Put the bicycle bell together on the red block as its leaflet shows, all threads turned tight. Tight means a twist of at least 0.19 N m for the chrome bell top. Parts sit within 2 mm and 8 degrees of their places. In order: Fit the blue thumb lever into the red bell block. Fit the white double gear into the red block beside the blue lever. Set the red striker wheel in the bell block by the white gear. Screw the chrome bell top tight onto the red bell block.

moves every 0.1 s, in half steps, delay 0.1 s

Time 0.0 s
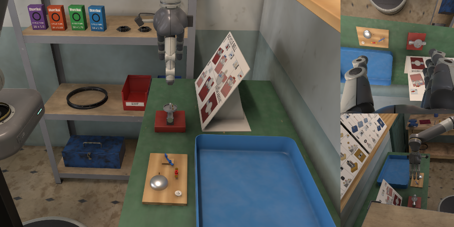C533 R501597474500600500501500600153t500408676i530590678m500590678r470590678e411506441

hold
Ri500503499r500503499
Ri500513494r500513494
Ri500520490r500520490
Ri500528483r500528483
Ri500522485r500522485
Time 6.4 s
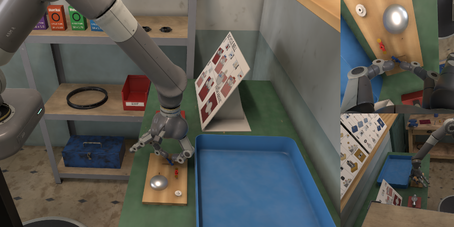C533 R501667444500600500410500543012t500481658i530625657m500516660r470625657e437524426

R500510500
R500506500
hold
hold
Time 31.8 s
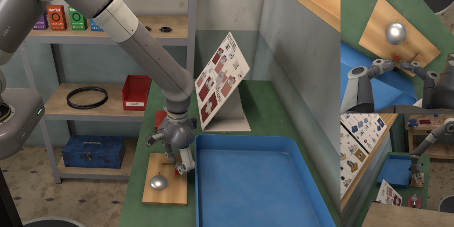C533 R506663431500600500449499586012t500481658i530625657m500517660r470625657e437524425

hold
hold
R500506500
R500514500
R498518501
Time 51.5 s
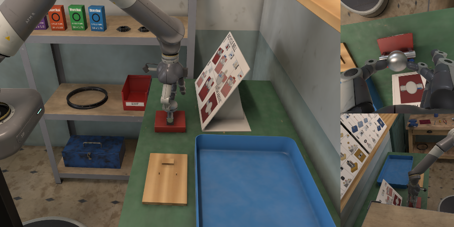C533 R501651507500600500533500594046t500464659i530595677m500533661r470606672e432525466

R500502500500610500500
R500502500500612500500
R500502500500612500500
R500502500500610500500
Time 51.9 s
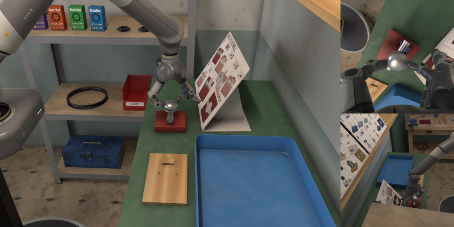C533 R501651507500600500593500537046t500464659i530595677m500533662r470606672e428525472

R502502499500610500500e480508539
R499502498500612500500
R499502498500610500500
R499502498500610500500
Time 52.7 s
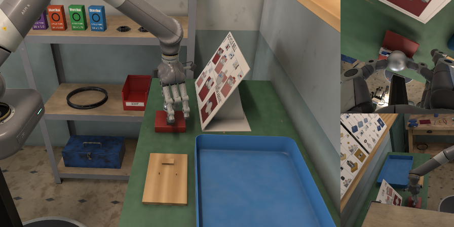C533 R501651507500600500522500403046t500464659i530595677m500533662r470606672e420529488

R497502499498608501500
R497502499500608500500
R497502499500610500500e476532548
R497502499498610501500
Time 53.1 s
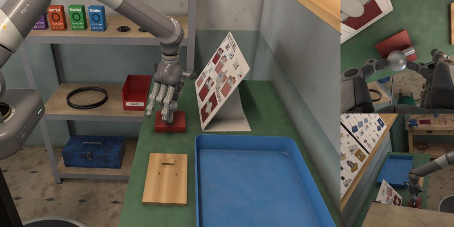C533 R501651507500600501441501419046t500464660i530595677m500533662r470606672e415533496

R497502499498610501500
R497502499498610501500
R498502501498610501500
R498502501498606501500t500507497m500489496r500501499
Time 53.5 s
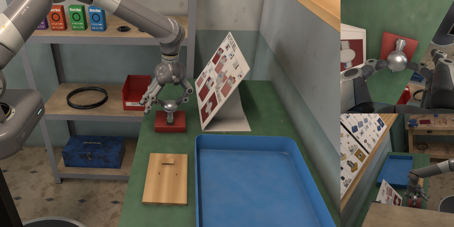C533 R501651507500600500400500492046t500464660i530595677m500533662r470606672e411542506

R498502501500582500500t500503499m500496499r500501500e483546537
R497502499500554500500t500499501m500500501e483558541
R498502501498536501500t500498503m500502503r500501499e485570543
R498502501500518500500m500502503e492552529
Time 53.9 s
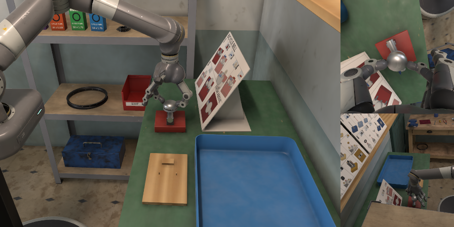C533 R501651507500600500412500547047t500463660i530595677m500533662r470606672e406553515

Rr500499501
R499500498501498502500r500498502
Rm500499500r500499501
Rt500501499r500501500
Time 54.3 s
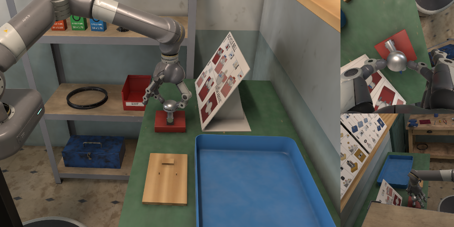C533 R501651507500600500414500551051t500461663i530595677m500535665r470605672e405559518

R500500500500496500500
R500494500500488500500e496508505
R500488500500476500500e494508506
R500488500500458500500i500502499r500502499
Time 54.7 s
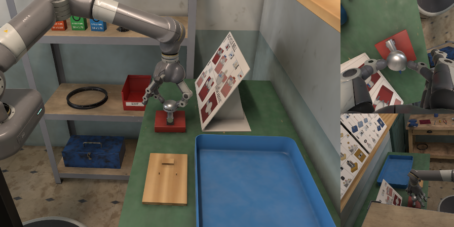C533 R501650507500600500411500545049t500462662i530595677m500535665r470605672e405559519

R499492498500436500500t500499501i500515491m500501500r500508495e505456478
R500496496500414500500i500517490m500502500r500515489e510444468
R499498498500396500500t500498501i500516490r500512491
R500500500500390500500t500499500i500515489m500502500r500506495
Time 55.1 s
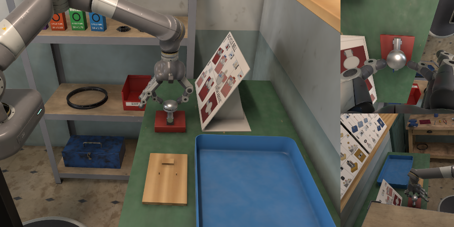C533 R501649507500600500400500490051t500461662i530609669m500536665r470614666e406552515

R502498499500390500500i500513490r500506495
R501498497500392500500r500506494
R501498497500392500500i500505496r500506495
R500500500500390500500
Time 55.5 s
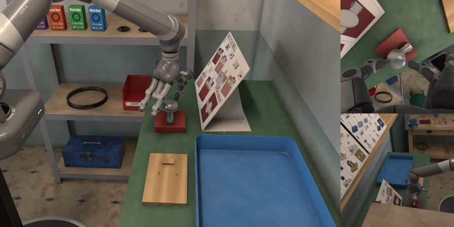C533 R501649507500600500443500418053t500461663i530623658m500537665r470622660e410541506

R501500502500390500500r500504496
R502498499500392500500i500501499r500502498
R502498499500392500500e517474463
R500500500501390502500r500503497
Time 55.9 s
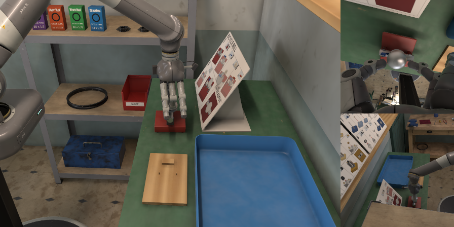C533 R501649506500600499525499403053t500461662i530624657m500537665r470622659e414533497

R500500500501390502500
R502500499502392499500
R500498500502392499500
R499498503500390500500e516488469
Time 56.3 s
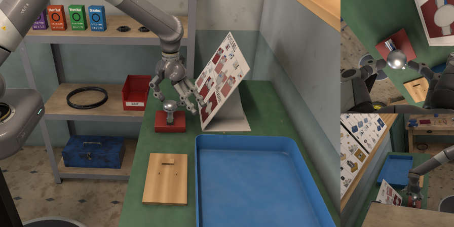C533 R501649507500600500590500456053t500461662i530625657m500537665r470622659e419529488

R500500500498390501500
R500500500500392500500
R500500500501392502500
R500500500500390500500
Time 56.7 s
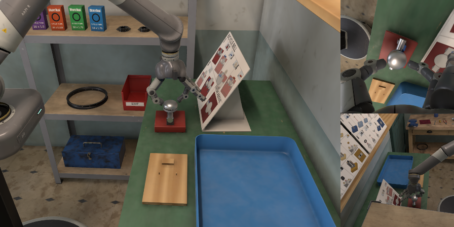C533 R501649507500600500592500539053t500461662i530625657m500537665r470622659e423526480

R498500501500390500500
R497498499500390500500
R499500498500392500500e515498474
R500500500500392500500
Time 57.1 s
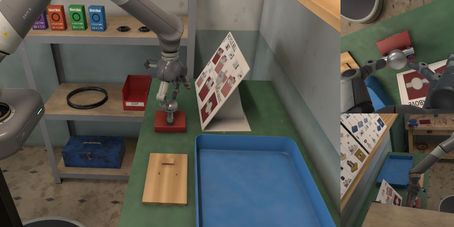C533 R501649507500600500530500595053t500461662i530625657m500537665r470622659e427524472

R498500501500390500500
R499500498500390500500
R499500498500392500500
R500500500500394500500
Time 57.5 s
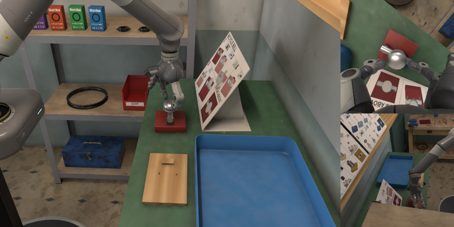C533 R501649507500600500447500585053t500461662i530625657m500537665r470622659e430524465

R500500500500400500500
R499500498500416500500e511504484
R499502498498436501500
R500506500500454500500
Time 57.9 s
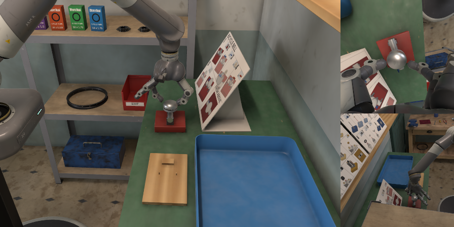C533 R501649507500600500405500530053t500461662i530625657m500537665r470622659e433524460

R500508500500470500500t500502497m500499497r500503498
R499506498500488500500t500503499i500499501m500497499r500502498
R498504501500498500500t500502497i500500501m500497496r500502498
Rt500503497m500496497
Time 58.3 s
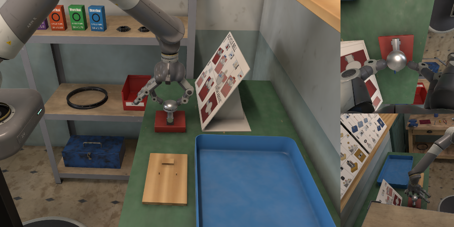C533 R500650507500600500401500511050t500462661i530624657m500535663r470624658e435525458

R502502499t500502498
Rt500498502m500497499
Rt500497503m500495500
Ri500501499m500495500
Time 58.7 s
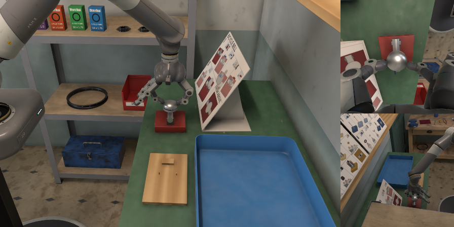C533 R501651507500600500401500511046t500463659i530623658m500532660r470624657e435526458

Rt500503499m500496499r500499501
R502500499500504500500t500508497i500497502m500491496r500494505
R503500501500518500500t500511495i500493505m500486493r500493506
R501500502500534500500t500510496i500491507m500485493r500492506
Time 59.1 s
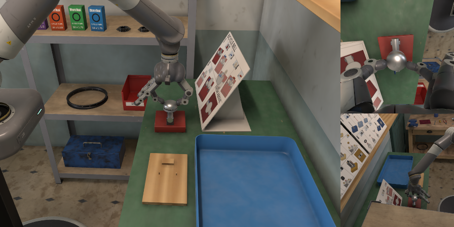C533 R500651507500600500401500515045t500463660i530620661m500531661r470621660e435526458

R500500500500556500500t500510495i500494505m500484493r500492506
R501500502500576500500i500497502r500492506
R501500502500592500500i500499501r500492505
R500500500500602500500r500492505
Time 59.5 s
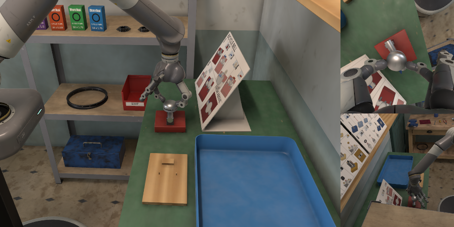C533 R501651507500600500420500559045t500463660i530609669m500531660r470612667e434525461

R502500499500606500500i500497502r500492505e482498535
R502500499499610498500i500498501r500492505
R502500499499610498500r500492504
R502500499500610500500i500498501
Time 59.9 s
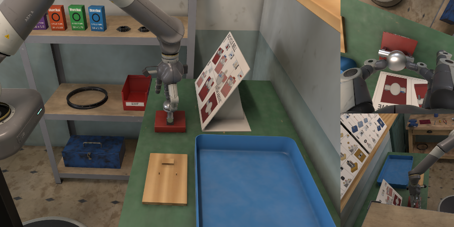C533 R501651507500600500491500600045t500463660i530607671m500531660r470602673e430525469

R501500497500610500500i500496502r500496502
R501500497500610500500r500496502
R501500497500610500500i500496502
R499500498500610500500i500496502e480508539
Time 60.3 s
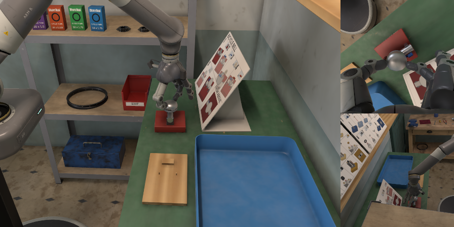C533 R501651507500600500569500572045t500463659i530603673m500531660r470596676e426525475

R499500498500610500500
R498500497498610501500i500496502
R498500497498610501500
R498500497500610500500
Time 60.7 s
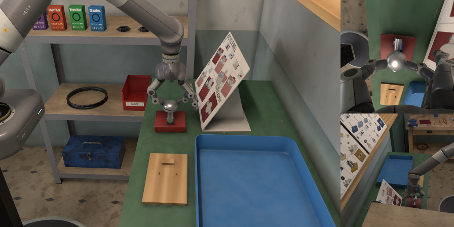C533 R501651507500600500600500494045t500463659i530599675m500531660r470595676e422528483

R496500498500610500500i500497501
R497500499500610500500e476518544
R497500499500610500500
R497500499498610501500i500498501
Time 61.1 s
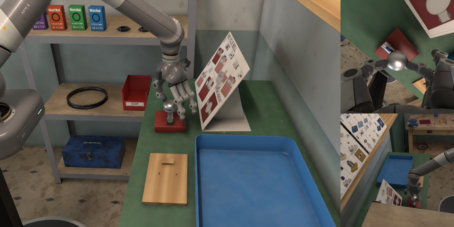C533 R501651506500600501560500420045t500463659i530596676m500531660r470595676e418531491

R497500499498610501500
R497500499500610500500
R498500501500610500500
R498500501498610501500
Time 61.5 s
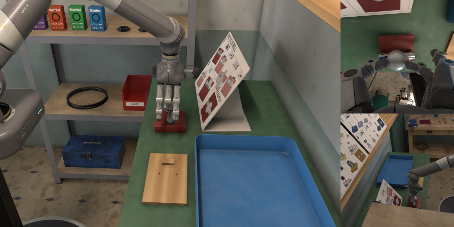C533 R501651506500600501478501402045t500463659i530594677m500531660r470595676e413536500

R498500501498610501500e478544547
R498500501500610500500
R498502501499608498500
R498502501498610501500
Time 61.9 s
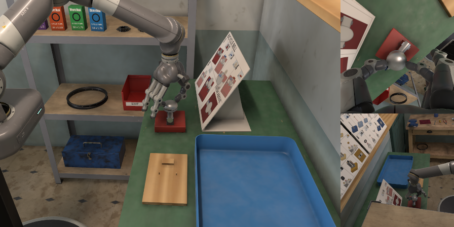C533 R501651507500600501412500453044t500463659i530594677m500531660r470595676e409545510

R499500503498610501500
R501500502500606500500t500507498m500488495
R500502500500586500500t500502499m500495498e491552527
R500502500500560500500t500499501m500501500e493558526
